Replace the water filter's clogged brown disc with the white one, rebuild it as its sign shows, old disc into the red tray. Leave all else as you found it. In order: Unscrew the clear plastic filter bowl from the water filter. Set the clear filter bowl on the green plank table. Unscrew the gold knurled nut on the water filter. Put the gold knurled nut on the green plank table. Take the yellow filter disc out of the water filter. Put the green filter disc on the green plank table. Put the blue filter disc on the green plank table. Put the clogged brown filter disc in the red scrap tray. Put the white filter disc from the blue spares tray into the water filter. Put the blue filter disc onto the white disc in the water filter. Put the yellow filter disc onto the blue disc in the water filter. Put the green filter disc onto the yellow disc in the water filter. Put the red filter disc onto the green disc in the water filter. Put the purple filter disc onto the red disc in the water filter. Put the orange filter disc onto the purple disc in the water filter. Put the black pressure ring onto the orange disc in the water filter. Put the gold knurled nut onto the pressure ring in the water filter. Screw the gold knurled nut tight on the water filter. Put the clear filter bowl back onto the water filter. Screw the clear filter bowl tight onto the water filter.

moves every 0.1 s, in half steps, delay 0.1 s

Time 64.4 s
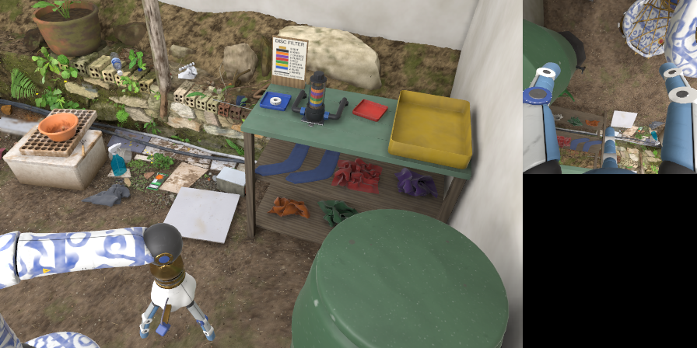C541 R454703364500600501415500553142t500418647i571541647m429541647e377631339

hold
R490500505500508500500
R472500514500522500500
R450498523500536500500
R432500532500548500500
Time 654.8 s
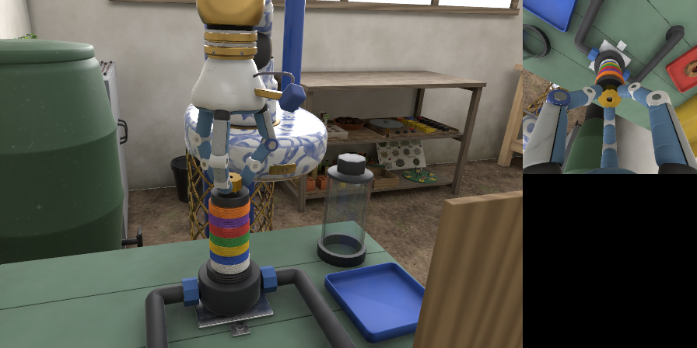C521 R494545366500600500401500484025t500480645i517510645m481510645e497443437

R500500500498614501500
R501500502500614500500
R503500501500612500500
R503500501500612500500
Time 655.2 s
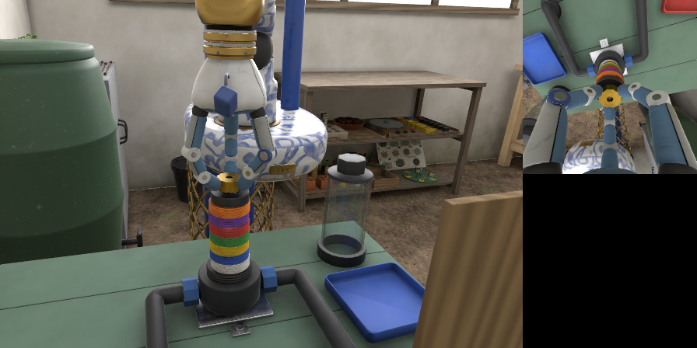C521 R494545366500600500423500564025t500480645i518510645m481510645e502443437

R503500501498614501500
R503500501498610501500
R503500501500592500500
R503500501500572500500
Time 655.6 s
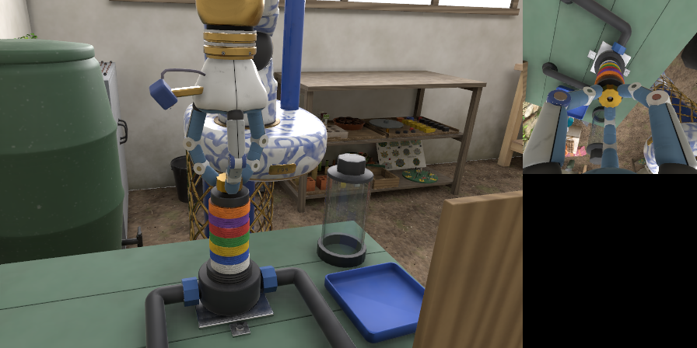C521 R494545366500600500491500600025t500480645i518510645m482511645e508444437

R504502502500564500500e551516494
R503500501500550500500e576528491
R504500499500526500500
hold
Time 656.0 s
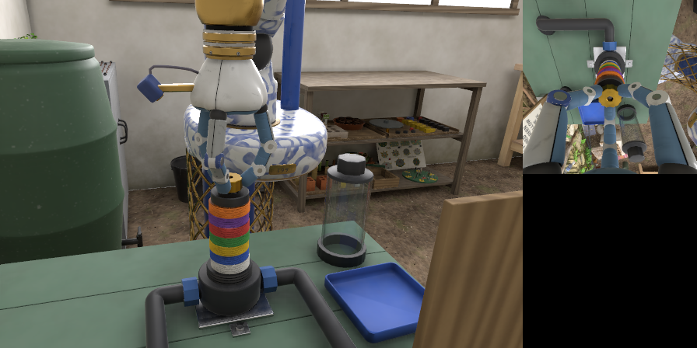C521 R494545366500600500527500596025t500480645i519510646m482511645e518448436

hold
R504498499t500517492i478488487m521485487e510504500
Rt500507497i491495496m508494496e513506501
Rt500499500i500500501m499500500
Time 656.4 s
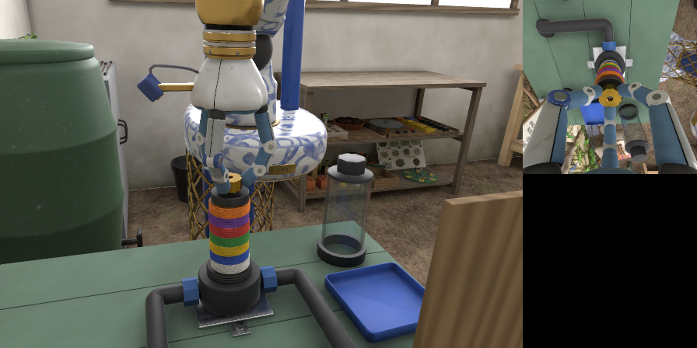C521 R494545366500600500528500596026t500479645i519510646m482511645e520449435

R503498501t500499500i500501500m499501500
Rt500499500i501501500m498501500
R503500501500490500500t500498500i501501499m498501500
R501500502500452500500t500497499i502502499m497502500e497496499
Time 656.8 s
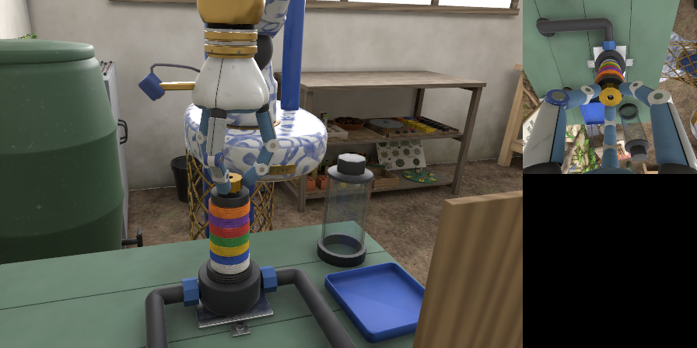C521 R494545366500600500525500597032t500477646i522511647m480512646e520448436

R500500500500410500500t500497499
R499500498500392500500
R497500499500388500500t500500501
R500498500500388500500t500500501i501500500m499500500e462486505
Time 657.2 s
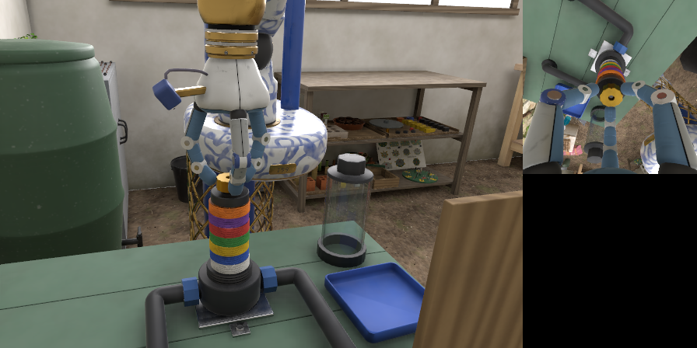C521 R494545366500600500453500588036t500474645i523513646m478513646e515446436

R500498500500388500500t500499501i501501500m498501500
R500498500500388500500t500498501i501501501m498501501
R500500500502388499500t500498501i501501501m498501501
R500500500502388499500t500498501
